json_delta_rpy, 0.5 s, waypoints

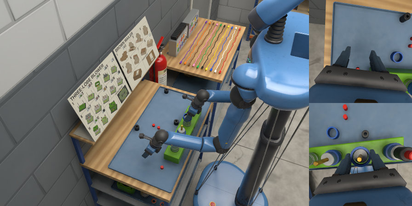R 386 -15 144, 35 3 -94, 6 -100 0, 57. L 513 329 127, 42 -4 -91, -8 -100 0, 58. Base. Camera 41 1214 1557, 30 -63 -71, -91 -41 -2

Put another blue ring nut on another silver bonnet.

{"right": {"position": {"x": 0.0, "y": 0.0, "z": -30.0}, "rotation": {"roll": -0.3, "pitch": 0.2, "yaw": 0.1}, "grip": 0.55}, "left": {"position": {"x": 0.4, "y": 0.5, "z": -0.6}, "rotation": {"roll": 0.2, "pitch": 0.2, "yaw": -0.1}}, "base": {"forward": -0.2, "left": 0.1, "turn_left": 0.0}}
